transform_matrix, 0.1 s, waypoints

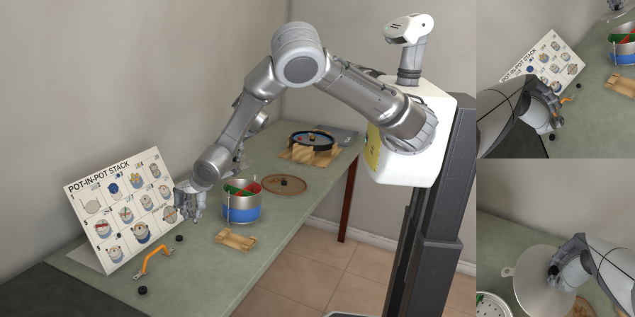R 595 -303 179, 0 -1 -100, 68 -74 1, 15, tips 16 34 134, 25 65 135, 6 65 135, -12 47 60. L 645 259 221, 0 0 -100, -77 64 0, 16, tips 16 -34 134, 25 -66 135, 7 -67 135, -11 -43 71. Base. Camera 404 1230 822, 11 -92 -39, -99 -13 4
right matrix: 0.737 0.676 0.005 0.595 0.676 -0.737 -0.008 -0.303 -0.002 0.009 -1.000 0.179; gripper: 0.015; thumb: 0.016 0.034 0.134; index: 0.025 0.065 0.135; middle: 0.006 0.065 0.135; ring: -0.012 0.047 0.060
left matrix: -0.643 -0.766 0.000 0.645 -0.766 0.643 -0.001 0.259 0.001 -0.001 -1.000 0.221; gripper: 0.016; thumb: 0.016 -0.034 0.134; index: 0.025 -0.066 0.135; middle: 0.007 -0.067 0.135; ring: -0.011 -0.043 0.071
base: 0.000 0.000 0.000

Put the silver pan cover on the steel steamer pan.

right matrix: 0.827 0.563 -0.006 0.551 0.563 -0.827 -0.010 -0.164 -0.011 0.005 -1.000 0.197; gripper: 0.000; thumb: 0.016 0.052 0.128; index: 0.024 0.056 0.132; middle: 0.006 0.057 0.131; ring: -0.011 0.046 0.060
left matrix: -0.647 -0.763 -0.003 0.645 -0.763 0.647 0.004 0.260 -0.001 0.004 -1.000 0.221; thumb: 0.015 -0.035 0.134; index: 0.026 -0.066 0.135; ring: -0.011 -0.043 0.072
